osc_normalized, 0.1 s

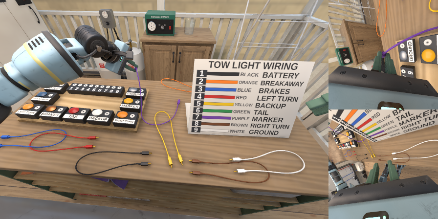R 424 -342 1119, 10 58 -81, 3 -82 -58, 26. L 696 185 1048, 60 -34 -72, -60 40 -69, 11. Base. Head 5 47. Camera 178 7 1345, 68 6 -73, 8 -100 0

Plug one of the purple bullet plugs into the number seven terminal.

[0.000, 0.000, 0.000, 0.000, 0.000, 0.000, 0.54, 0.012, 0.112, -0.007, -0.153, 0.094, 0.138, 1.00, 0.000, 0.000, 0.000, 0.000, 0.000]
